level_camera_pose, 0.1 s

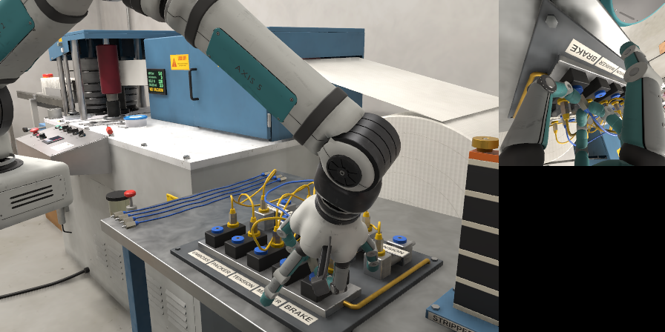R 89 319 592, -12 83 54, -33 -55 77, 21, tips 0 -17 132, 89 -29 145, 11 15 133, -12 16 133, -90 -29 145. Base. Camera 1189, -1 26 97, 100 3 0
R522580398488583554467445577021t500500500i500500500m500500500r500500500l500500500 B500500500

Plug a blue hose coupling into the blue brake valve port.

R522580398488583554467445577006t500503498m493498496r506496496
